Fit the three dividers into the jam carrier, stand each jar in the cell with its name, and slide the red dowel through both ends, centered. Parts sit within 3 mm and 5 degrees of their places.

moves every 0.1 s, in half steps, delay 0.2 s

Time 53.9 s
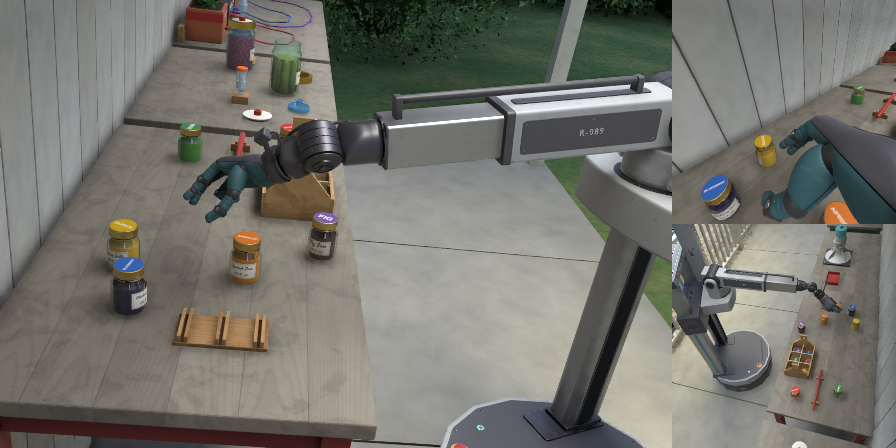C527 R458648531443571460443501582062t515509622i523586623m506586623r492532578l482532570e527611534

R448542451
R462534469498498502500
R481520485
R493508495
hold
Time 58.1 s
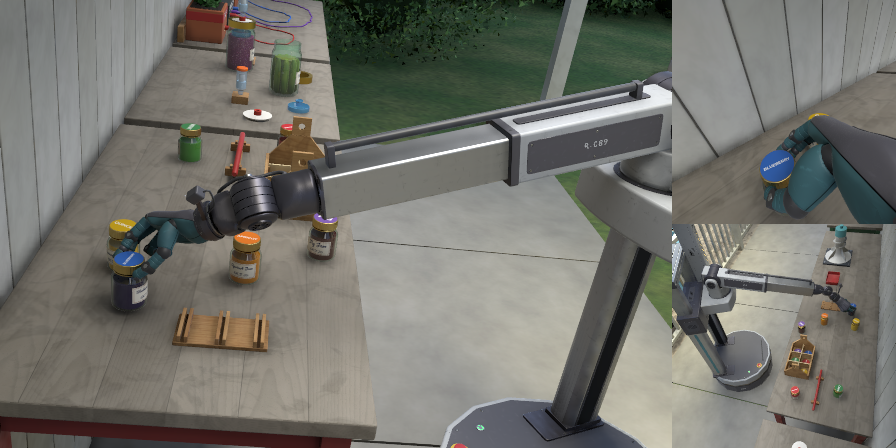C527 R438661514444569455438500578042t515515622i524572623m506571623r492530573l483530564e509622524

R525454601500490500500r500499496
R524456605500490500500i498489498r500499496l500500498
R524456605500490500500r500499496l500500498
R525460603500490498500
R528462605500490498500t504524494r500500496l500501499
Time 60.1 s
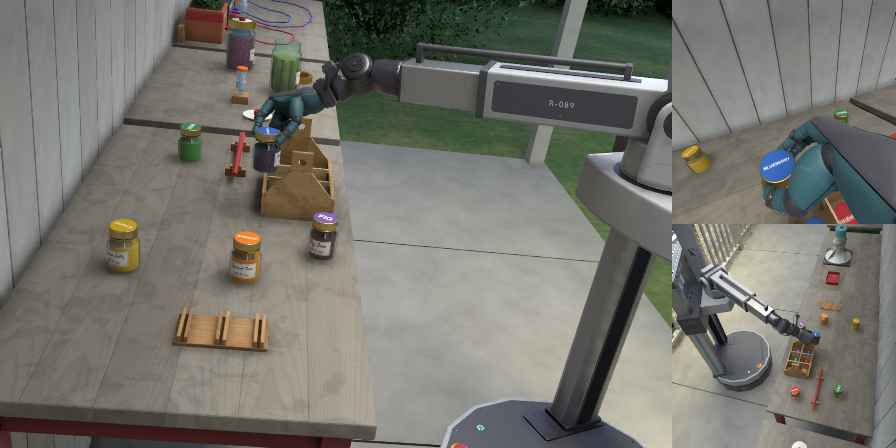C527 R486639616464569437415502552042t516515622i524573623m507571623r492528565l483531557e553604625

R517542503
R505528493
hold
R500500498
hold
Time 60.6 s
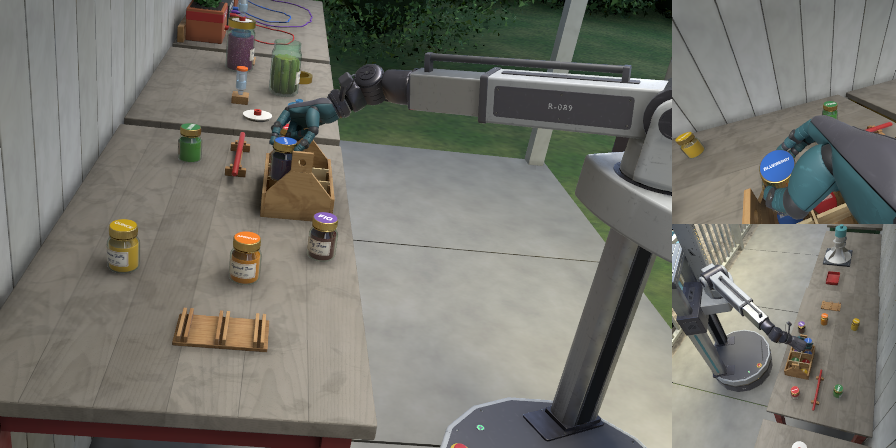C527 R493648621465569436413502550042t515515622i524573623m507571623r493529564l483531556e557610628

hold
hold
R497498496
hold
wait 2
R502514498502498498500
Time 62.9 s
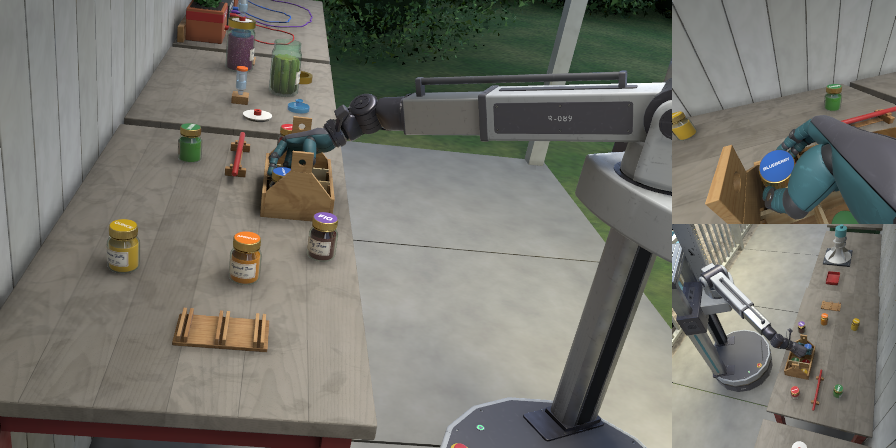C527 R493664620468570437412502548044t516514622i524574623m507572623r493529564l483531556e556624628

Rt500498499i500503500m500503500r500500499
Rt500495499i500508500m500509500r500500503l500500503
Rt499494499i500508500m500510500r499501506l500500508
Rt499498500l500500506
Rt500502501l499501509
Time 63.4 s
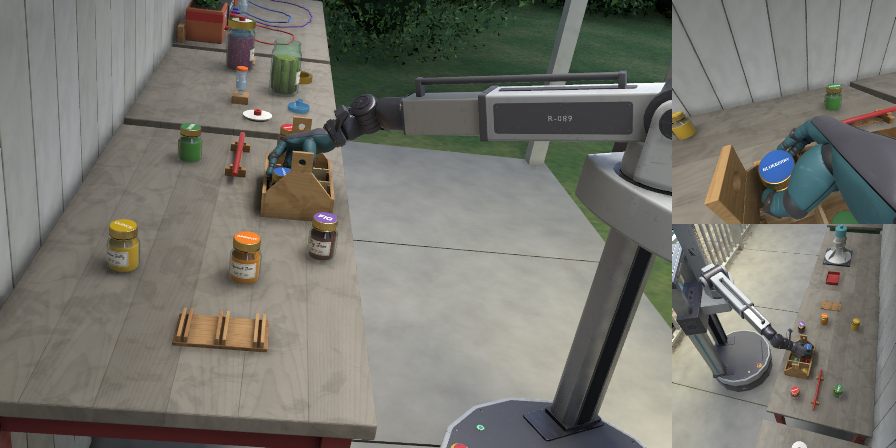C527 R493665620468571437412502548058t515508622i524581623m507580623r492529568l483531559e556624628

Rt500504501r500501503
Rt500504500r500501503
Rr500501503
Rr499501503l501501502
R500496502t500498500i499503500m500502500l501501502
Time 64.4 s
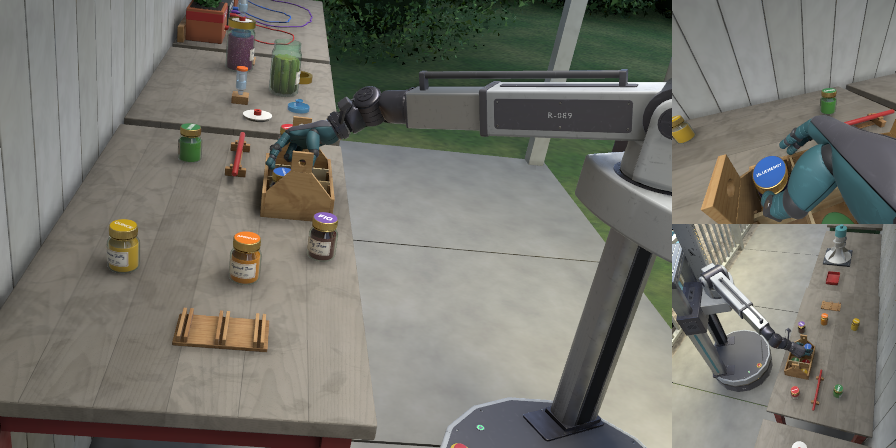C527 R494655624466571439414502551062t515509622i523586623m507586623r491531578l482532570e558618631

R465404476500524498500
R465404464502528498500
R469408455502532500500
R482428448502536500500
R496450444500538500500
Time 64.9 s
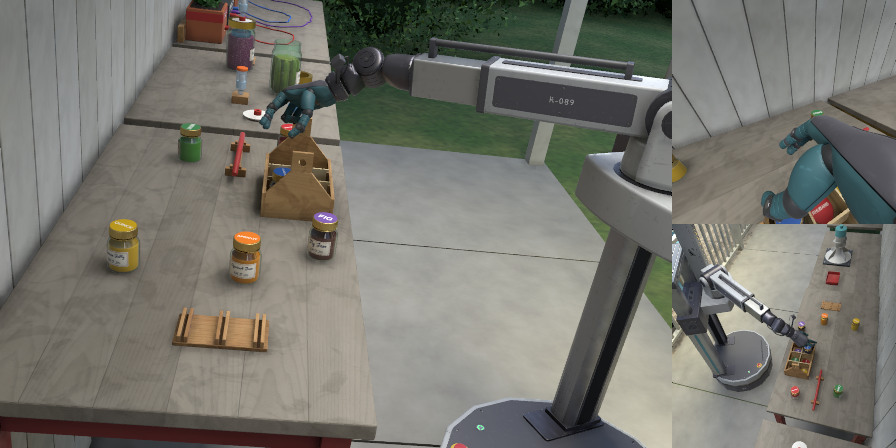C527 R487633619455572448426503568062t515509622i523586623m507586623r491531578l481532570e555596617

R507474442500538500500
R515490440502540498500
R522500441502538498500
R527506440502538498500
R537516438502538498500
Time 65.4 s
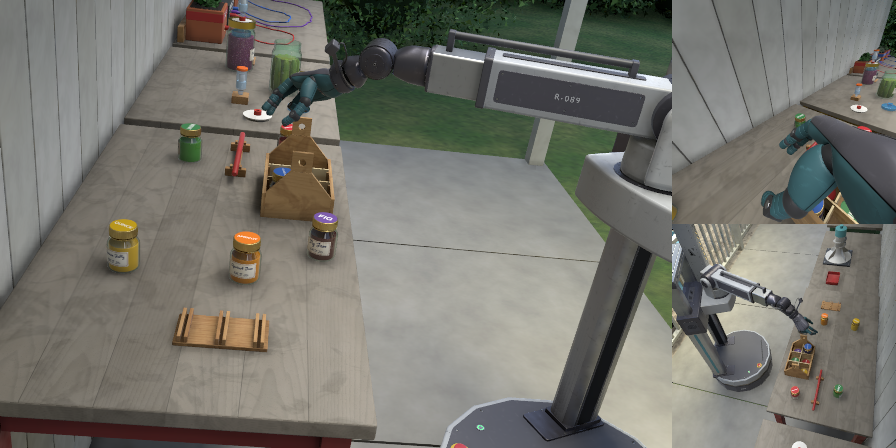C527 R490626603440574470458502591062t515509622i523586623m507586623r491531578l481532570e558590591

R545524437502540498500
R557536434500538498500
R569544434502538498500
R576550437502536498500
R576554439501534496500
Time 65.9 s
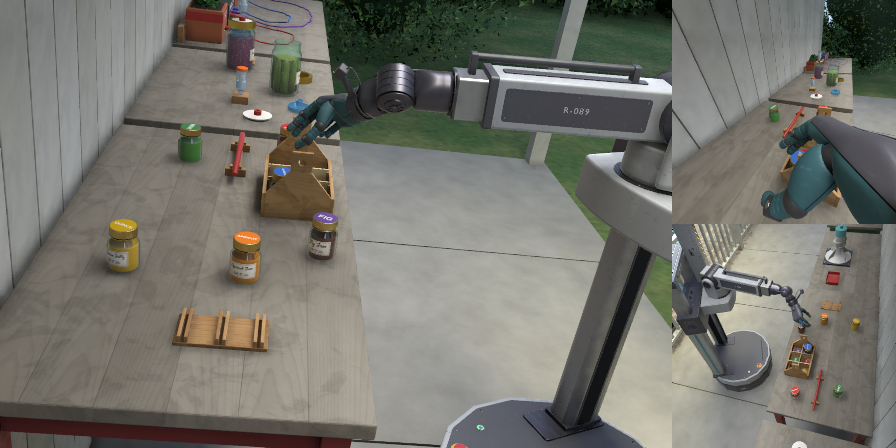C527 R503632588434574491488501599062t515509622i523586623m507586623r491531578l481532570e567595565

R578556441499532496500
R576558441499532496500
R571564442499532496500
R556566451501530494500
R525560471501520494500
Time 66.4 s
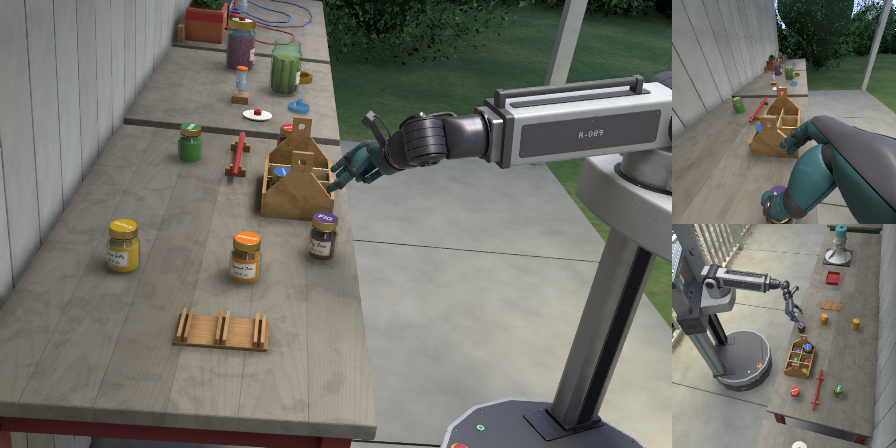C527 R523646573434575512518500598062t515509622i523586623m507586623r491531578l481532570e577606545

R496550491499510496500
R488532500
hold
hold
hold
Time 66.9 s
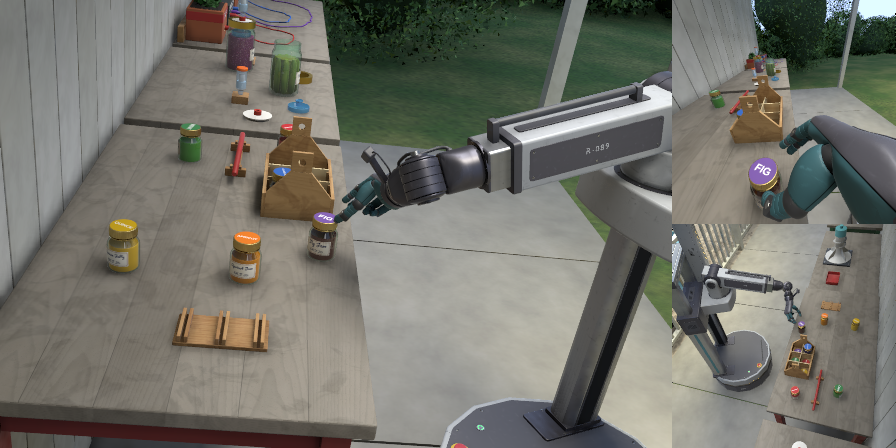C527 R525656569437576518527499596062t515509622i523586623m507586623r491531578l481532570e575614539

hold
hold
R498502502
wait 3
R487514506t500501500i500501500m500499500
R476526513t500507499i500498500m499496499r500500499l501500499
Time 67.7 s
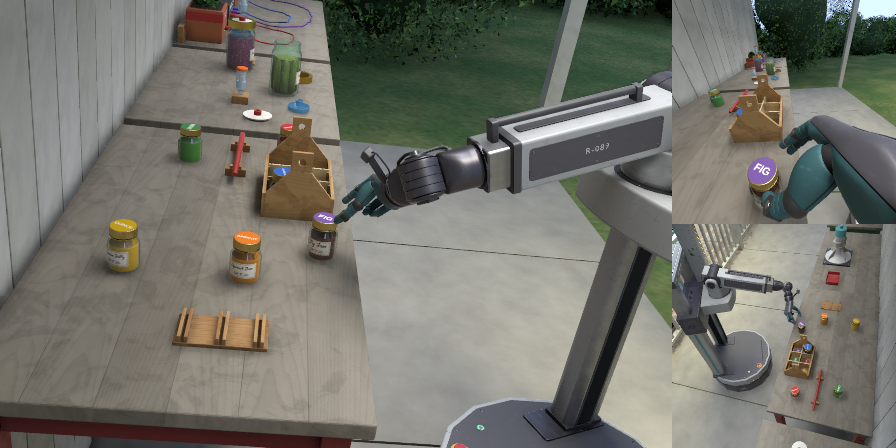C527 R526656570437576518527499596062t515509622i523586623m507586623r491531578l481532570e575614540

R470532514t500501500i500499500m500499500l501501500
R472532511t500503500m500498500
R475530509t500498500i501500500m500501500
R479524506l500500501
R487514505m500501500
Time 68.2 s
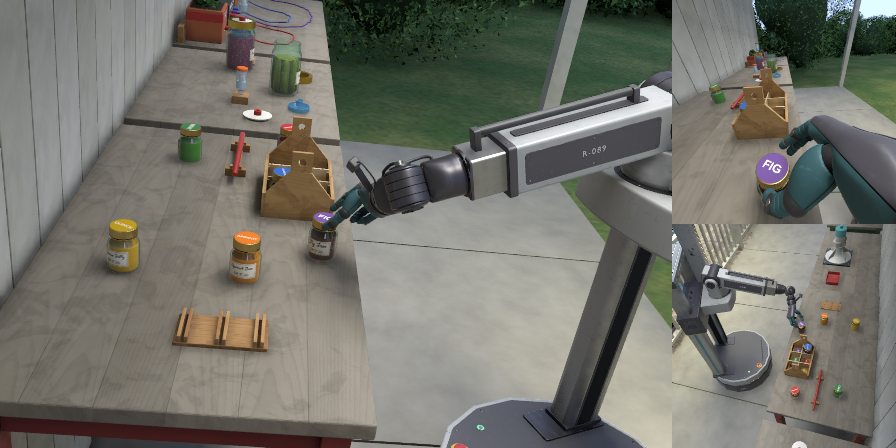C527 R519665573437576518527499596058t515512622i524585623m506584623r491532578l482532570e569621542

hold
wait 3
Rt500501500m500498500
Rt500504500i499496500m500495500
hold
Ri500497500m500495500
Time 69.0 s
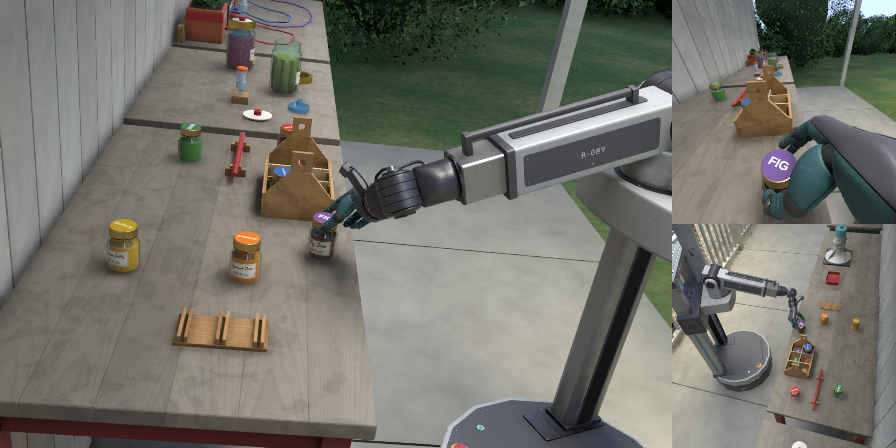C527 R518666573438576518527499596054t515513622i524583623m506582623r491532578l481532570e567622542

Rt500502500i500497500m500495500
Ri500497500m500495500
Rt500502500i500497500m500495500
Rt500498500i500497500m500495500
Ri500496500m499500500
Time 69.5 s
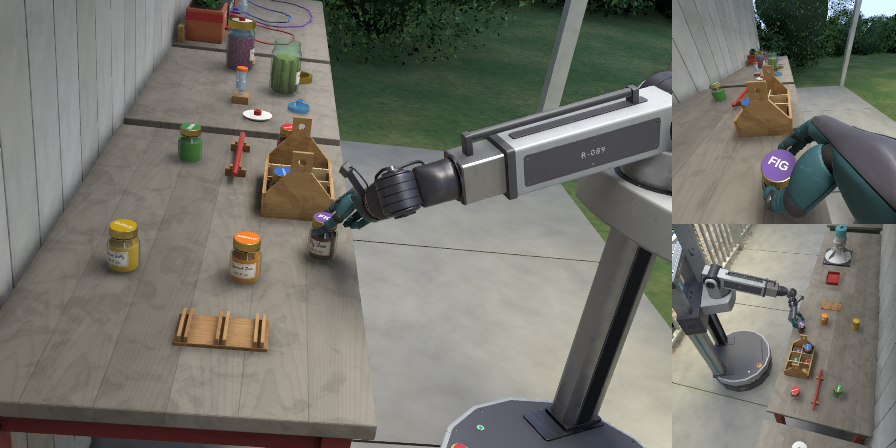C527 R518666573438576518527499596047t515514622i524577623m506574623r491532578l481532570e567622542

Ri500495500m500501500
Ri500494500
Ri500498500m500499500
Rt500509499i500495499m500495499r500499498l501500499
Rt501517498i499492499m500491498r500499496l502499496
R498498498t501521496i499488498m500489497
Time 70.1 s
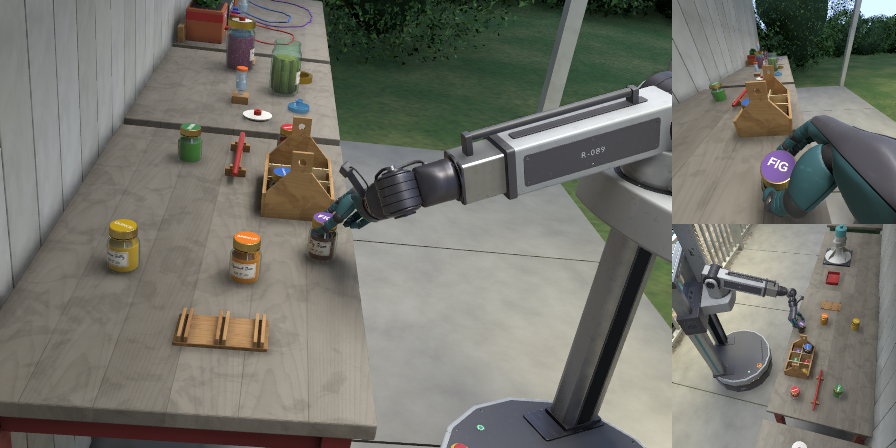C527 R518666573438576518527499596043t515515622i524573623m506573623r491531577l482532570e567622542

R498478500r500499496l502499496
R497456505500496500500t502522495i498486498m500489497r500499496l502500496
R488432521500488500500r500499496l501500496
R480418536500478500500t504523495r500499496l501499496
R472412548500470500500r500499496l501499496
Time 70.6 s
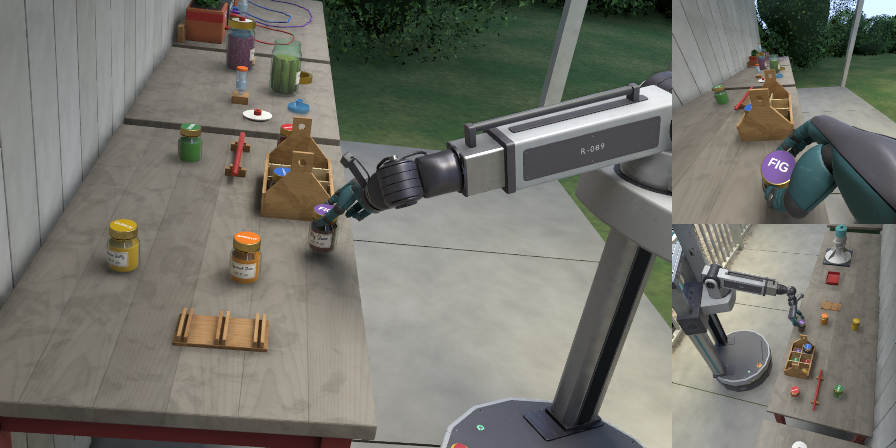C527 R517657575437576516523499597041t514516622i524572623m506572623r492530572l483531563e568615544

R469410555500466500500t504523494r500499496
R466408559500464500500r500499496l500500498
R466412559500464502500r500500496
R468416559500462502500
R474424558500462502500r500500496l500501499
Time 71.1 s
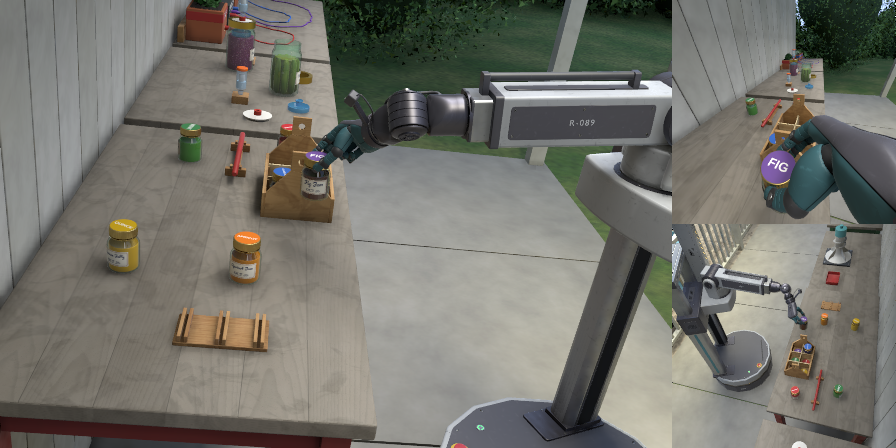C527 R508632590436577493489501599041t515516622i524572623m506571623r492529567l483530558e570596564

R482438558500462500500
R488452557500462500500
R496470556500462502500
R504484552500464502500
R510492551500462500500
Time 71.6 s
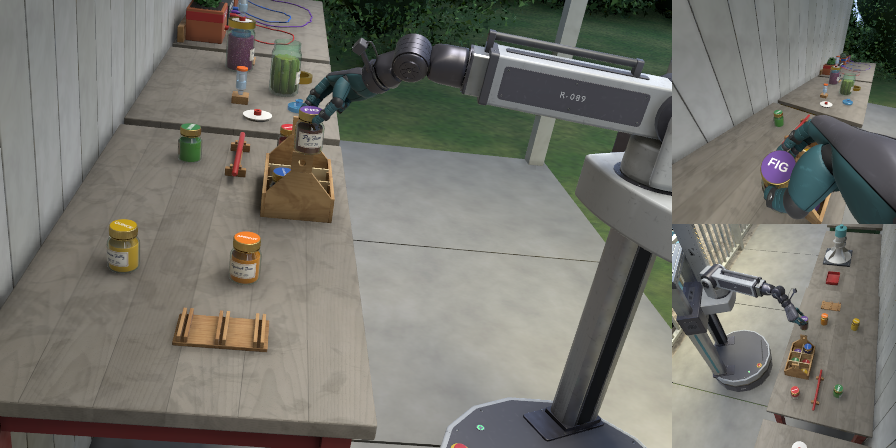C527 R505619604443577471456501590041t515516622i524572623m506571623r492528564l483531557e572584587

R513496550500462500500
R513500550500462500500
R513504548500462498500
R511516549500462498500
R510534545500466500500
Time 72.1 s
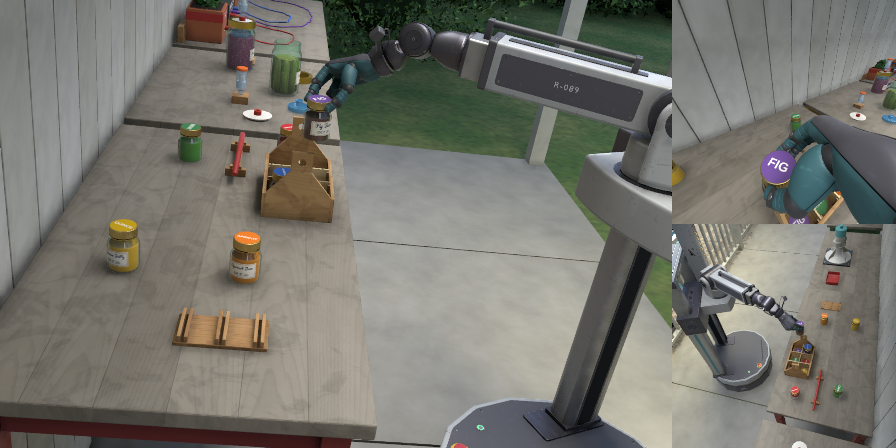C527 R509619616455577454430502572041t515516622i524572623m506571623r492528564l483531557e575583610

R508562531500474500500
R507584517500484500500
R502588502
R499580494500498500500
R496564489
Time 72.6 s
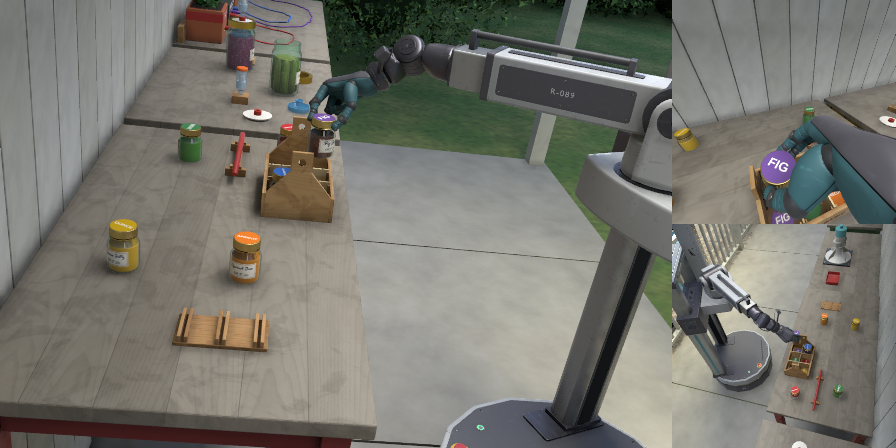C527 R511636623465576446417502556041t515516622i524572623m506571623r492528564l483531557e575597623

R496548489
R497526493
hold
R500500498
hold
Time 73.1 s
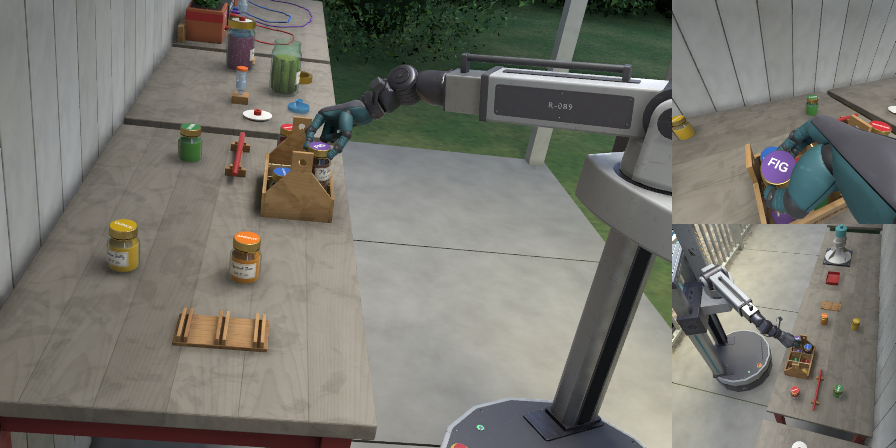C527 R511647621465576445417502556041t515516622i524572623m506571623r492528564l483531557e574606622

hold
hold
hold
R500496498
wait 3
R500516498500500498500
R500534500
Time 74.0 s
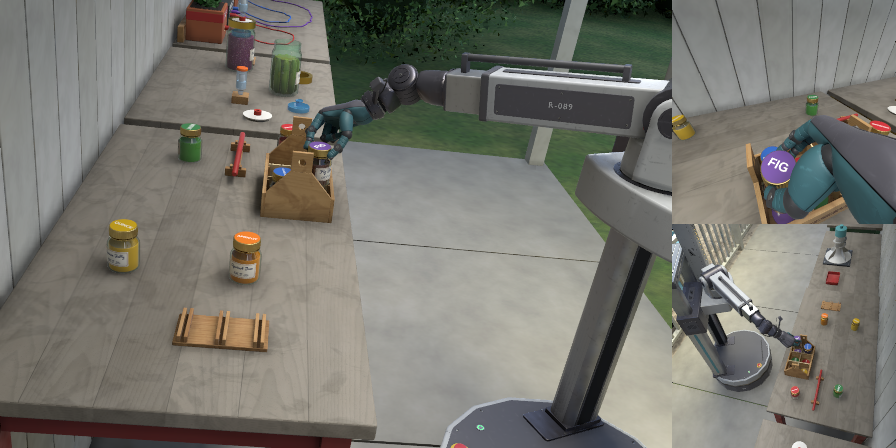C527 R511647621465576445417502556041t515516622i524572623m506571623r492528564l483531557e574606622

R498546500500502498500
R498550500
R500550498t504523494m499491497
R500544498
R500532498
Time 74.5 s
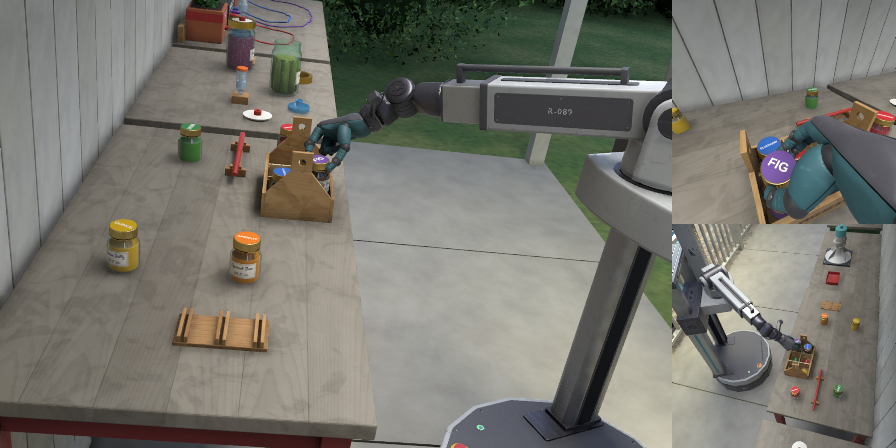C527 R511659621466576445418504556041t515516622i524572623m506571623r492528564l483531557e573616622

R500520500
R498508500
hold
hold
R500502498t501512498i500493499m500496499
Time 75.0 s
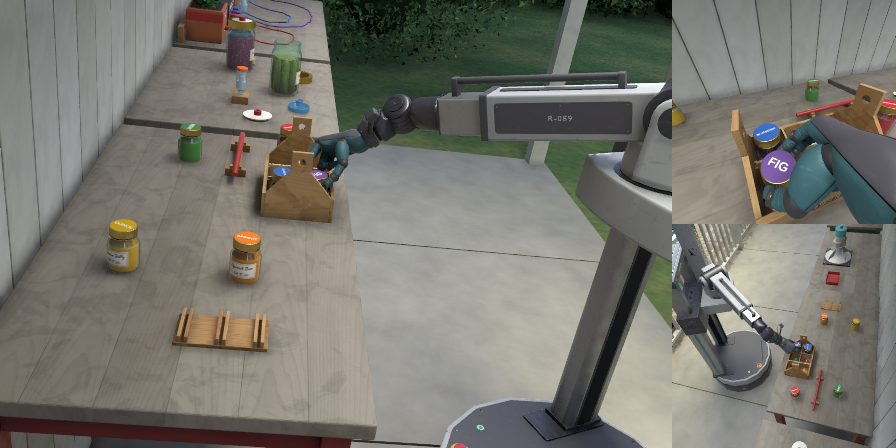C527 R511664621466577445418504557041t516516622i523573623m505571622r492528564l483531557e573620622

Rt499500500i499500500m500501500r500500499
Rt500499500i500501500r500500499
Rr499500500
Rt500500499i500501500m500501500r499500500
Rt500499500i500501500r500500499
Rt500495500i500505500m500506500r500500501l500500501
Rt500493500i500510500m500511500r500500503l500501504
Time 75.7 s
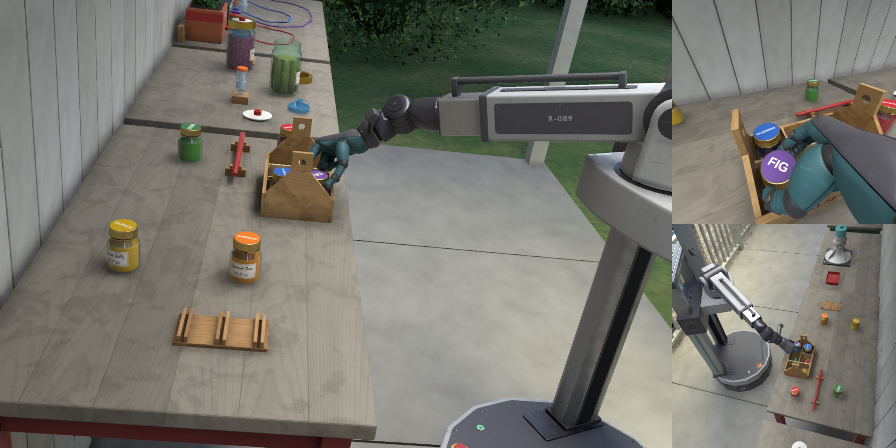C527 R511664621466577445418504557046t516513622i523575623m505573622r492528565l483531557e573620622

R498500498t499495499i500508499m501509500r500502509l500501506
Rt499500500l500501509
Rt499504500r500501505l500500506
Rr499501505l500501506
Rt500503500r499501503l500501502
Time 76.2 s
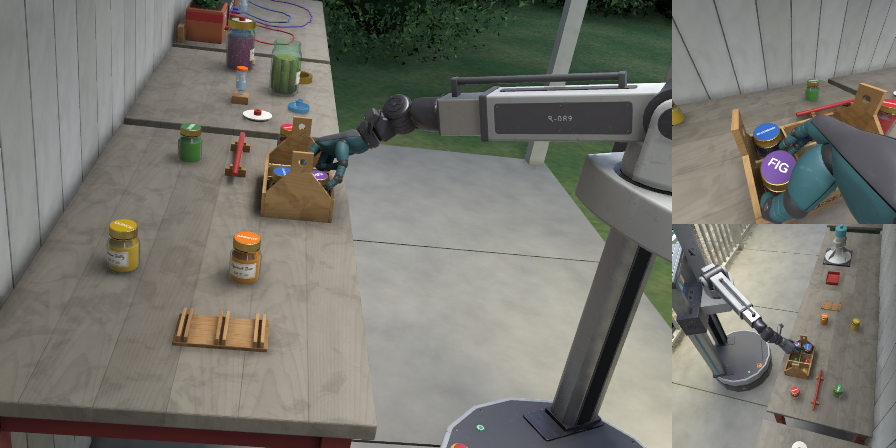C527 R511664621466577445418504557059t515509622i523584622m506583622r492530574l482532565e573620622

Rr500501503l500501502
Rl500500502
R503492506t500497500i500502500m500503500r500500501
R510474519t500497500l500500502
R518462533500506500500
R523462547500516502500
R524470552498526502500l500500501
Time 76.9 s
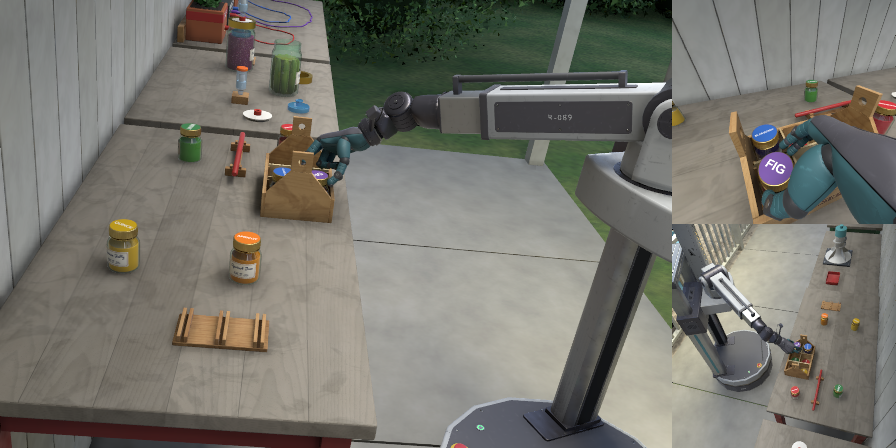C527 R513660624466577446418504557061t515509622i523585622m506586622r491531578l482532570e575616625

R522480553499534504500
R522488551501538504500
R520490551501540504500
R518490552501540504500
R516492552501540504500
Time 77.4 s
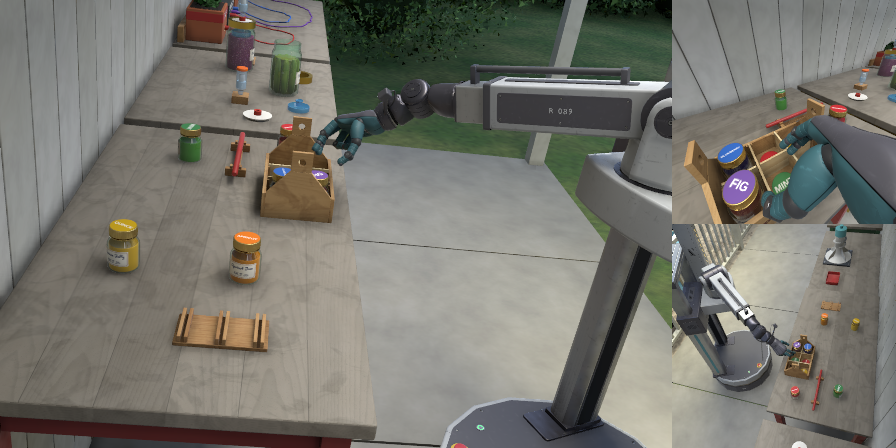C527 R519654638450575457436502577062t515509622i523585622m506586622r491531578l482532570e584612625

R512494553501540504500
R507496558501540504500
R496498564501540504500
R484500568501538504500
R473500574501540504500
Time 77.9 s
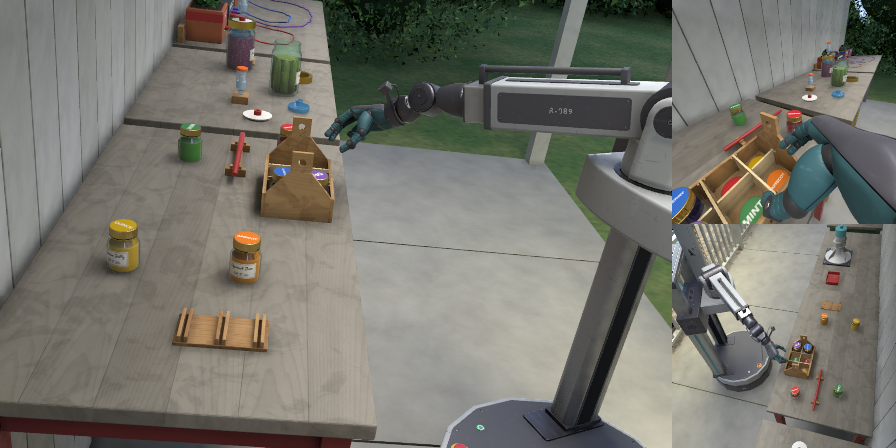C527 R522652654435573478468500595062t515509622i523585622m506586622r491531578l482532570e585612625

R466500580501540504500
R462500580501540504500
R460502581501540504500
R458504579503540504500
R452510578503538504500
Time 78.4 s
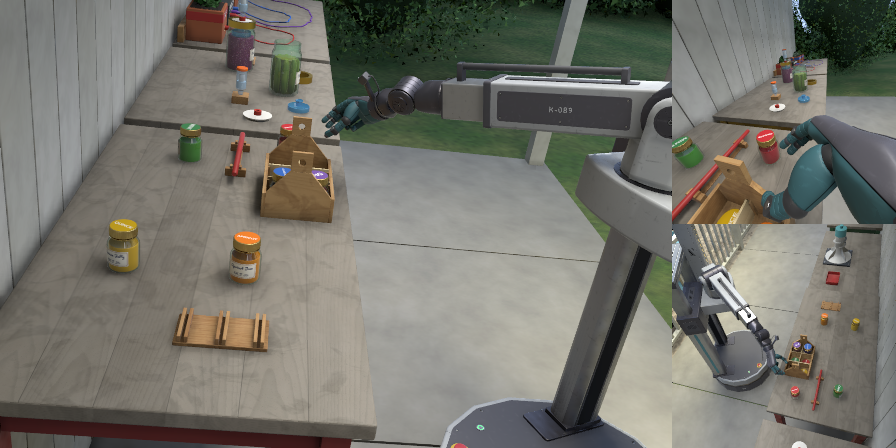C527 R514652675429570502502500600062t515509622i523586622m506586622r491531578l482532570e570614633

R451518564500528502500
R456526539500516500500
R468524516
R482512503502502500500
hold
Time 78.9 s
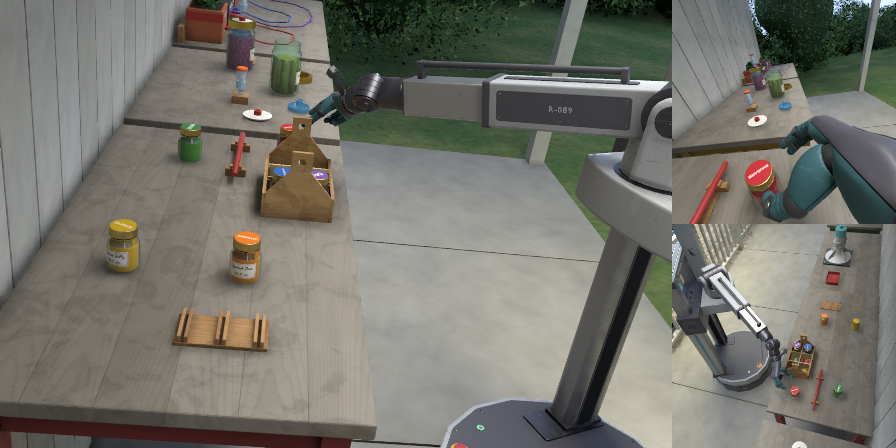C527 R504656692430569519526500597062t515509622i523586622m506586622r491531578l482532570e553619641

R500500498
hold
R492508501t500502500i500499500m500499500
R481520506500502500500
R473528509
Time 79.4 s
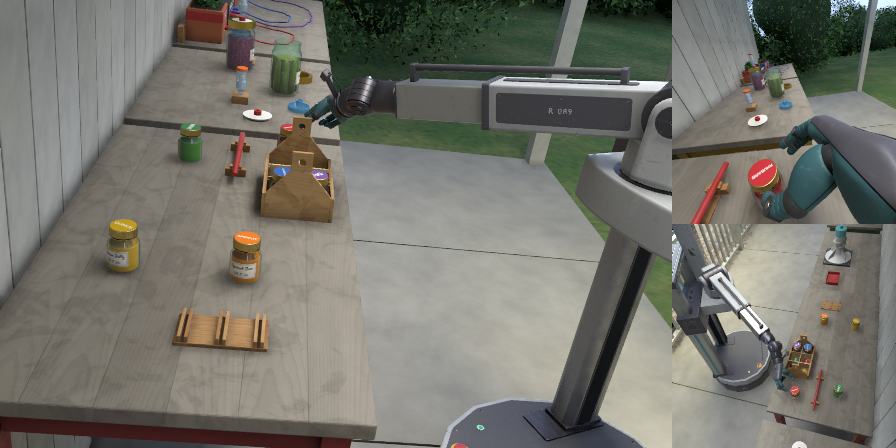C527 R502657693430569520527500596062t515509622i523585622m506586622r491531578l482532570e552620642

R469530508
R471528507
R475524507
R482516503
R490508500
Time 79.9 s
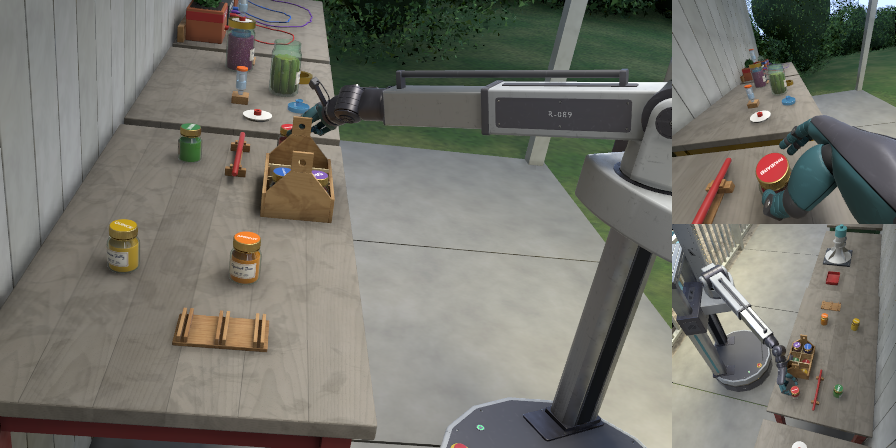C527 R495665695430569520527500596059t515511622i523585622m506585622r491531578l482532570e545627644

hold
hold
hold
Rt500502500i500493500m500497500
Rt500504500i500491500m500495500
hold
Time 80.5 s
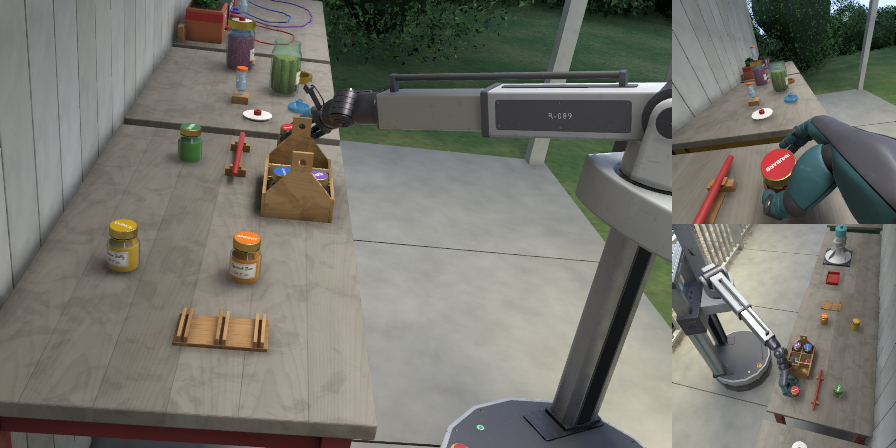C527 R494667695430569520527500596058t515511622i523583622m506585622r491531578l482532570e544628644

Rt500503500i500495500m500496500
Ri500496500m500496500
Rt500502500i500501500m500496500
Rt500501500m500496500
Rt500498500m500496500
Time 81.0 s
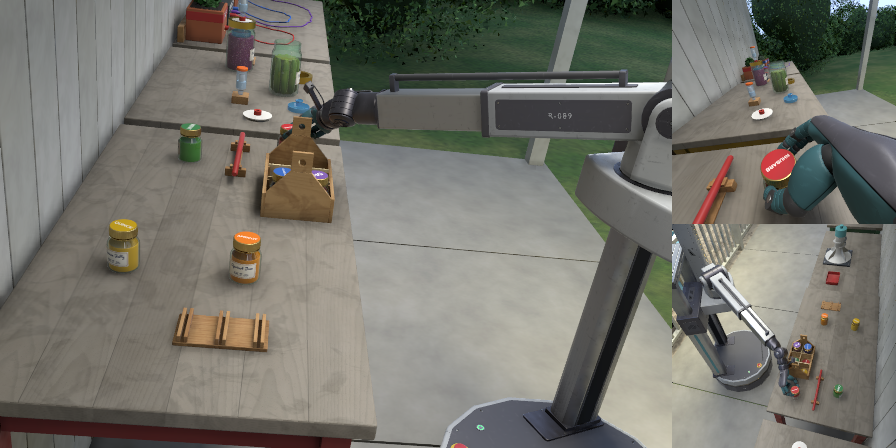C527 R494667696430569520527500596047t515515622i524577623m506577622r491531578l482532570e544628645

Rm500496500
Rt500501500m500501500
Rt500510498i500496500m500497499r500500498l501500499
Rt501518497i499492500m500493498r500499496l501499496
Rt501522495i499490499m500490497l502499496
Ri499490499r500499496l502499496
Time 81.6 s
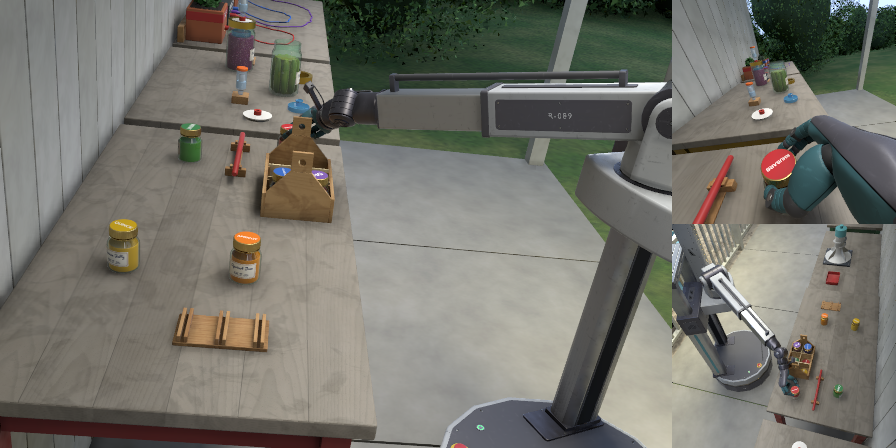C527 R494667695430569520527500596043t515517622i523576623m506574622r491531576l482531568e544628644

R500486498t502521495i499489499m500489498r500499496l502500496
R497466496r500499496l501499496
R491442485500496500500r500499496l501499496
R482426467500492500500r500499496l500499496
R475418452500488500500
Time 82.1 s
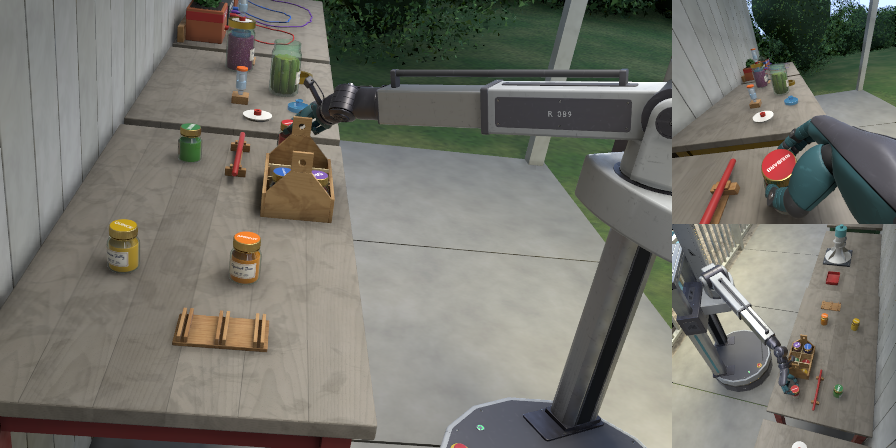C527 R493658694430569519526500597042t514518622i523575623m507574623r492529571l484530561e544622644

R467418441498484500500t503522495m499490497r500499496
R465422433498482500500r500499496l500501499
R464424429500480500500
R473438422500480500500r500500496l500501499
R487462411498480500500
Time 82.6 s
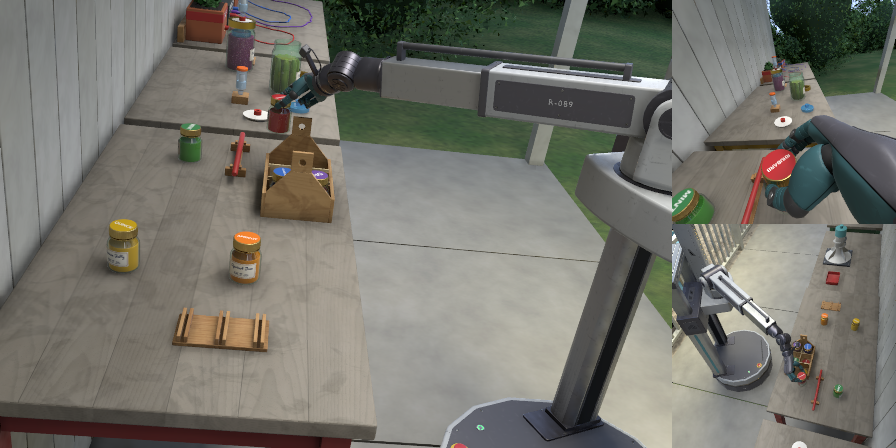C527 R484638677428569507511501599042t514518622i523575623m506574623r492528567l483531558e542604634

R504486402498480500500
R518502401500482500500
R527512405500482500500
R530516409498484500500
R531522415498486500500
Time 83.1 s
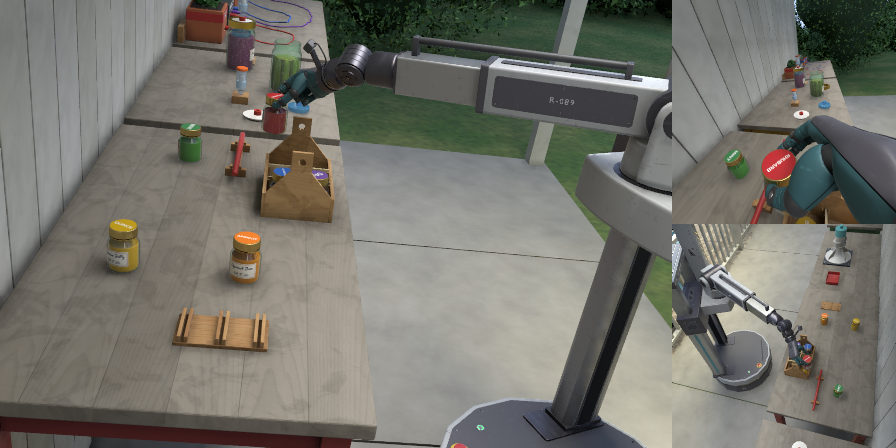C527 R487637652428569495494501600042t514518622i523575623m506574623r492528565l483531557e549601618

R529534425498486500500
R521540449498490500500
R513546473
R506534489500498498500t504521495r500501498
R501518496
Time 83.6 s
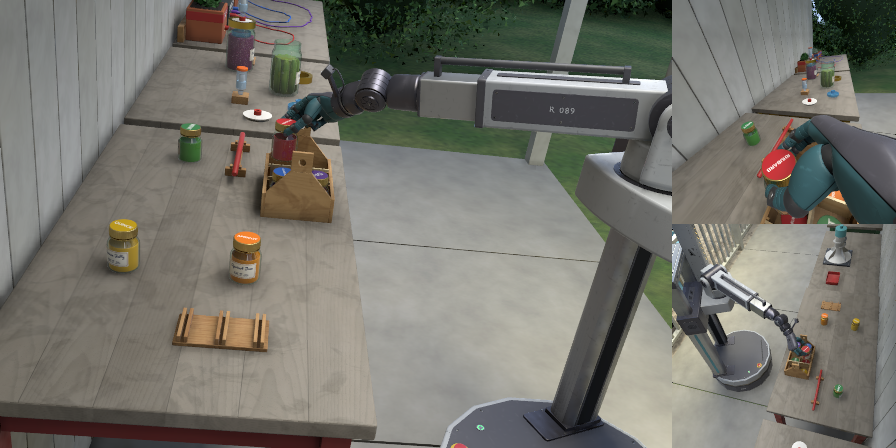C527 R493645638428569489486502599042t514518622i523575623m506574623r492528565l483531557e558608607

hold
R500498500
hold
hold
R500514498
R500532498502500502500
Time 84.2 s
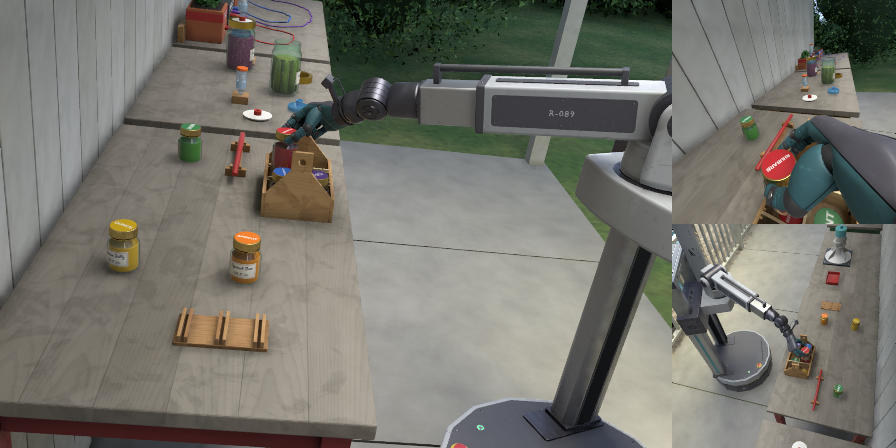C527 R493648637429569488486502599042t515518622i523575623m506573623r492529564l483531557e558610607

R500548498
R500552498502500500500
R500550498
R500542498
R500532498
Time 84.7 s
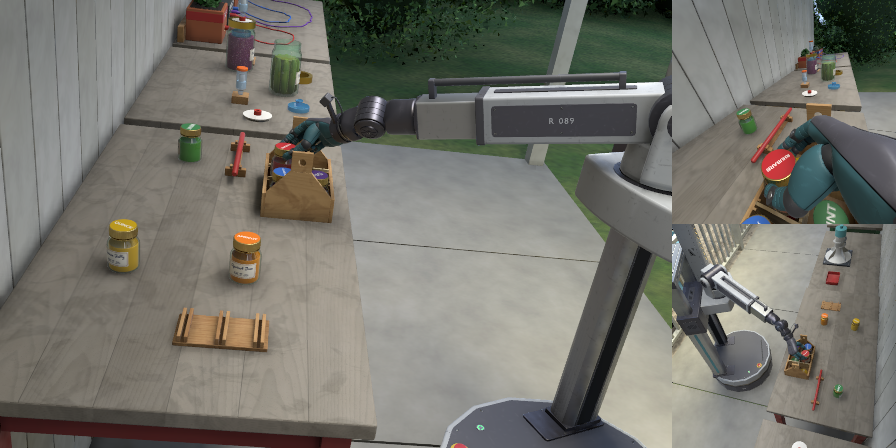C527 R493659637429569489486501599042t515518622i523575623m506573623r492529564l483531557e558620607

R500520498
R500510498
hold
hold
hold
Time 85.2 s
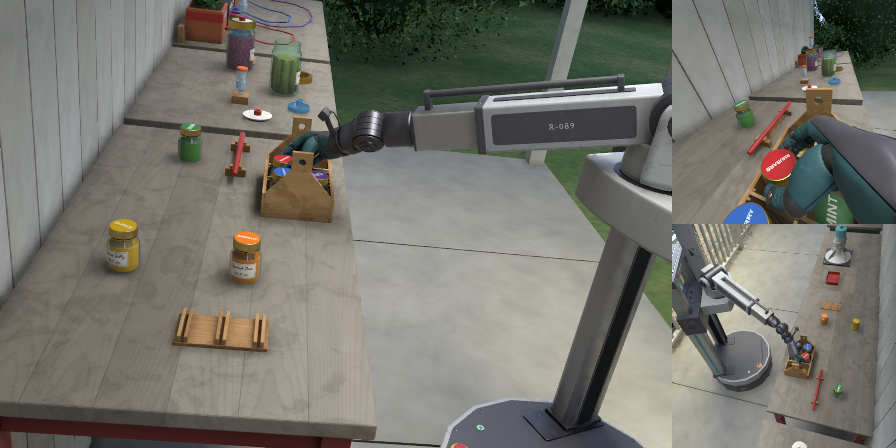C527 R493664637429569489486501599042t516517622i523575623m506573623r492529564l483531557e558624607

R498502500t501511498i500495499m500495498r500500499
Rt499500500i499500500m499500500r500500499
Rt500499500i500501500m500501500r499500500
Rr499500500
Rt500501500i500501500m500501500r500500499
Rt500500499i500502500m500502500r500500499
Rt500496500i500505500m500506500r500500501l500500501
Rt499495500i500506500m500508500r500500503l500500502
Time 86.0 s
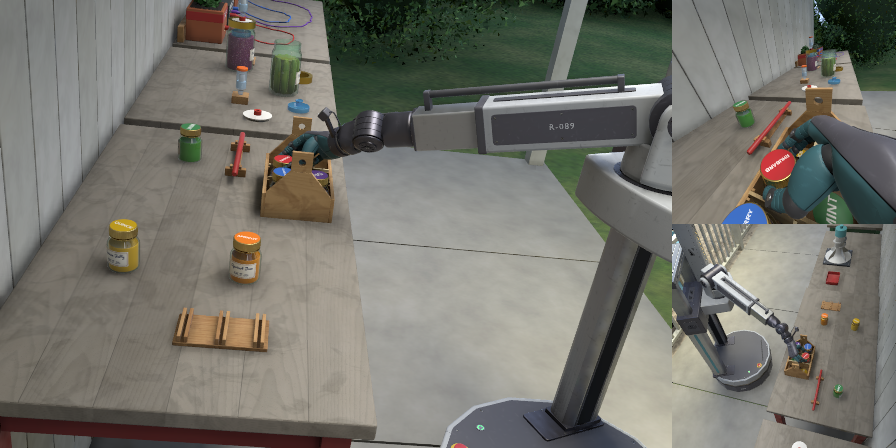C527 R493664637429569489486501599046t516514622i523577623m506575623r492529565l483531557e558624607

Rt499495500r500502509l500500509
Rt499500500l500500506
Rt500502500r499501506l500501508
Rr499501505l500502507
Rr500501503l500501502
